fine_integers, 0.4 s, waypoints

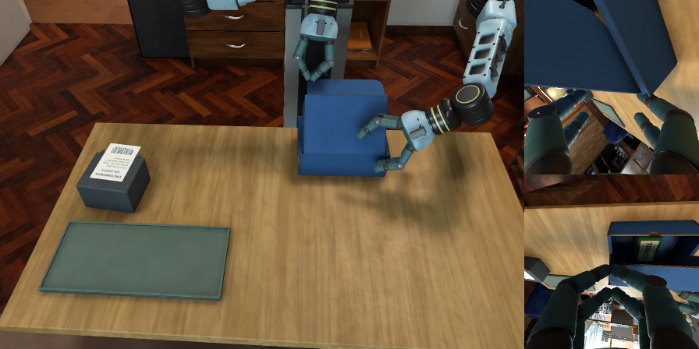R 425 -52 192, 46 -15 -88, 9 99 -12, 0, tips 18 -8 129, 19 6 128, -19 6 129, -19 -7 129. L 574 84 97, -2 -82 -57, 53 48 -70, 67, tips 19 41 131, 19 -42 131, -19 -41 131, -19 41 131. Base. Camera 1323 -124 802, -69 -4 -73, -3 100 -2
42511,-5156,19173,754,26524,-1929,0,1835,-781,12924,1857,571,12847,-1857,602,12915,-1857,-671,12909,57397,8436,9716,7316,24874,-13003,6705,1852,4129,13067,1857,-4196,13107,-1857,-4130,13117,-1857,4136,13101,0,0,0

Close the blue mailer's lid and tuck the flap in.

40516,5789,18954,340,27520,-279,0,1832,-363,12991,1857,179,12925,-1857,159,12952,-1857,-224,12936,57354,8493,9718,7334,24853,-12976,6639,1852,4152,13067,1857,-4097,13117,-1857,-4169,13116,-1857,4144,13100,13,3,1
